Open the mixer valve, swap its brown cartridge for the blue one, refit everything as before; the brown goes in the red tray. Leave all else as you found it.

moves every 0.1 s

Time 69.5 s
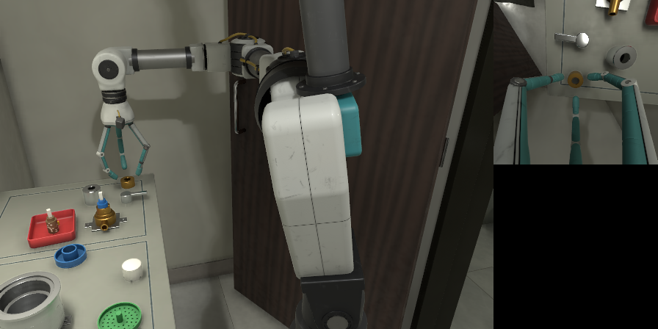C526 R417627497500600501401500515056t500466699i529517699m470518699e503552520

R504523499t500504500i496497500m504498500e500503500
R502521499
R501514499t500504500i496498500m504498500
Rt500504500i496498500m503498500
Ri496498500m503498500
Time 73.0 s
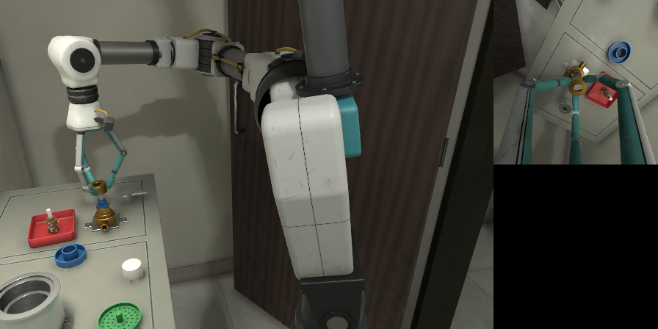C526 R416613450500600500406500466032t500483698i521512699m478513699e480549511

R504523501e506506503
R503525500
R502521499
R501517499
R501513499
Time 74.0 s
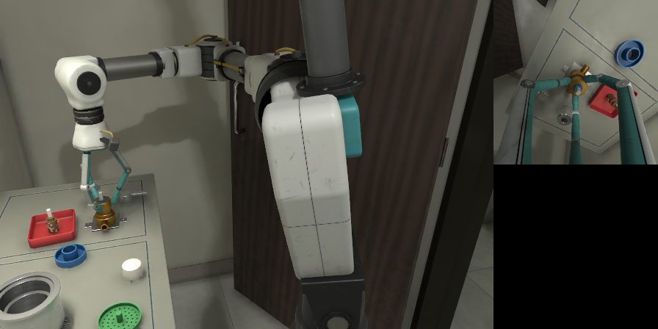C526 R417624450499600500406499466032t500483698i521512699m478512698e481552512

hold
hold
R500501500500511500500
R500501499500525500500
R500500499500544500500
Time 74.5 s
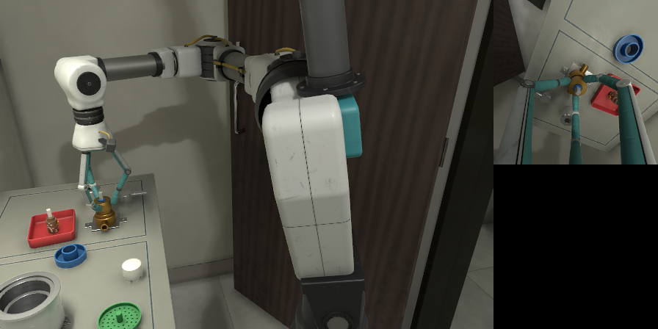C526 R417624450499600500402499479032t500482698i521511698m478513698e481553512

R500500499500560500500
R500500499500570500500e500500500
R499500499500576500500
R499500500500578500500
R499500500500579500500t500512497i476493493m519489494
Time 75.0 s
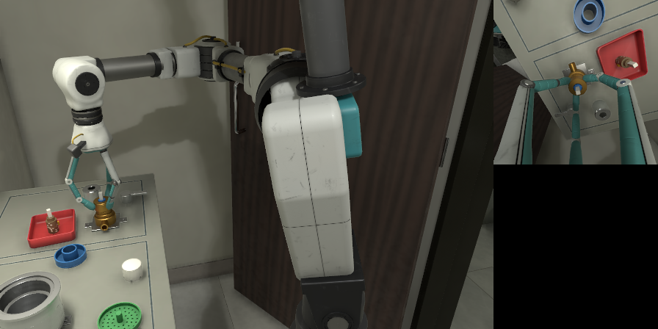C526 R416624449500600500423499564032t500482698i522510698m479513698e480553511

R499500501500579500500e501501501
R499501501500579500500
R500501501500578500500
R500501501500578500500
R500501502500579500500e502501501
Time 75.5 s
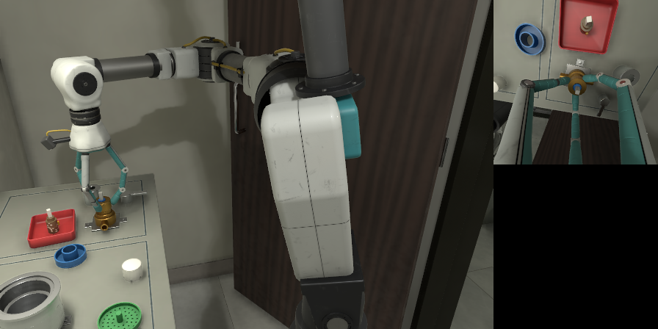C526 R415624449500600500515500599032t500481699i522510698m479511698e480553511

R501501502500579500500
R501501502500579500500t500514496i476495493m519491494
R501501502500579500500
R502501502500579500500
R502501501500579500500e500501500
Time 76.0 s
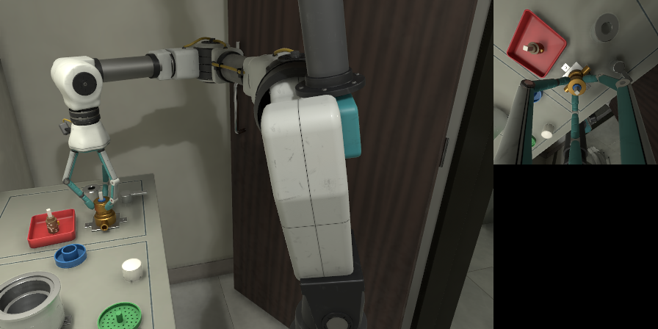C526 R415624450499600500588501548032t500481699i521511698m478511698e480554511

R502501501500578500500
R502501501500578500500
R502501500500578500500
R503501500500579500500e501501500
R503501499499579500500i478492493m521492494
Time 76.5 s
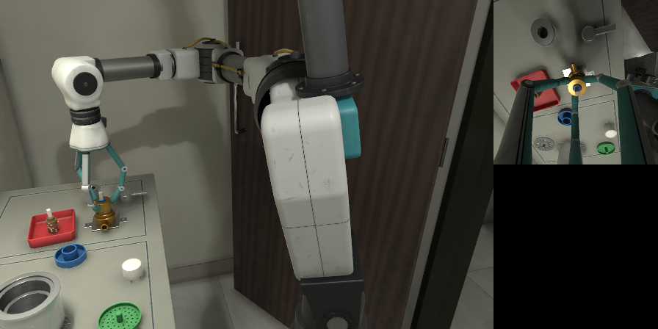C526 R415624451499600501581501441032t500481699i520512698m478511698e480554511

R503500499499579500500
R502501498499578500500
R502501498499578500500e501501500
R502501498500578500500
R501501497500577500500t500510497i482495495m515493496
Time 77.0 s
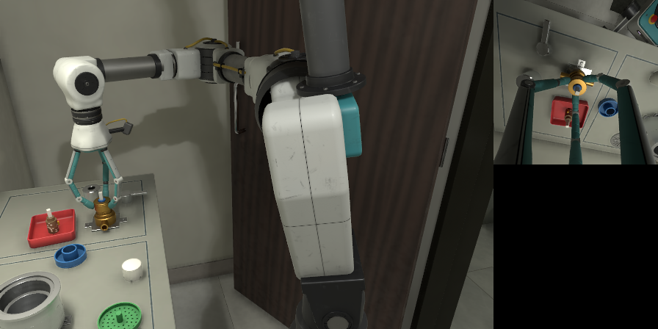C526 R416624451499600501492501400032t500481699i521511698m478512698e481554511

R501501497500567500500t500503499i494498499m505497499
R500501498500555500500t500499500i500501500m499500500
R500500498500536500500t500499500i501501500m499501500
Rt500499500i501502500m498501500
Rt500499500i501502500m497501500
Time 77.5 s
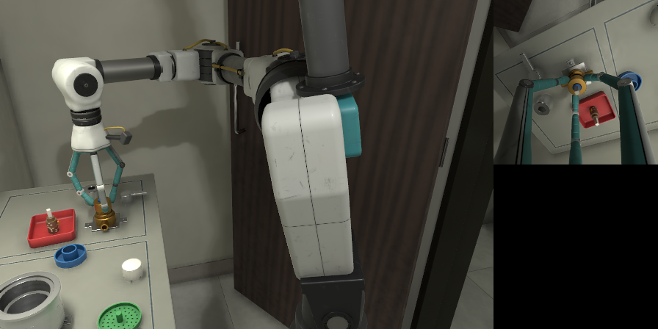C526 R416624451500600501438501421037t500478699i524511699m477513698e480555511

Rt500494500i503504500m495503500
Rt500491500i504505500m497503501
R501499499i503503500m499502501
R501499499500499500500t500497501i500500501m501500501
R501499499500493500500
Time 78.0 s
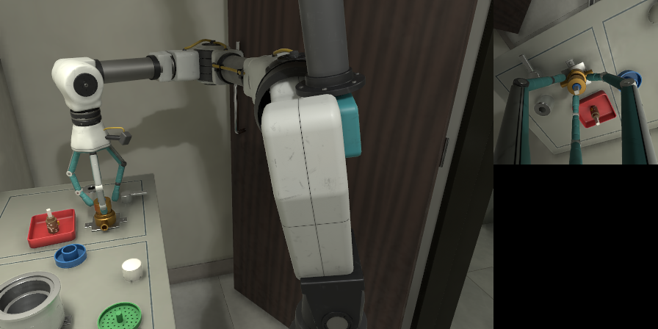C526 R416624451500600501438501422049t500469700i527516699m474515699e480555511

R501498499500483500500t500501500
R500498499500464500500i499500500
R500498500500447500500e501497501
R500498500500434500500
R500498500500429500500
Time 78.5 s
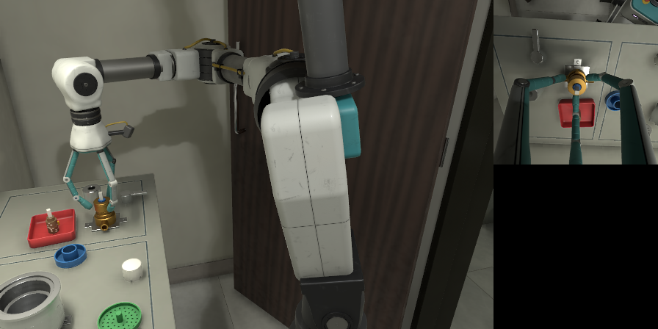C526 R415624451500600500489500401047t500470699i526515700m474515699e480555511

R500498499500426500500
R500499498500425500500
R500499498501425500500e500498500
R500499498501425500500
R500499498501425500500
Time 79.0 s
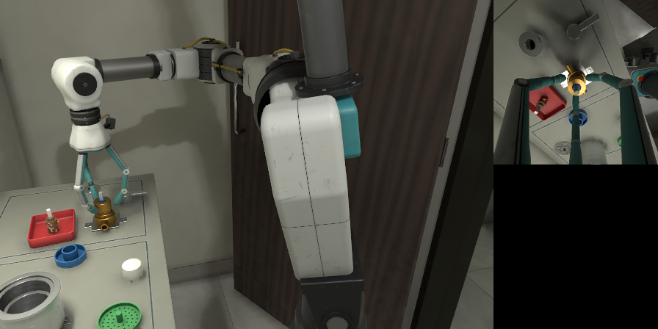C526 R415624451500600501576501435047t500470699i526515700m474515699e480554511

R500499498500424500500
R500499498500424500500
R500499498500424500500e502499501
R501499498500425500500
R501499498501425500500
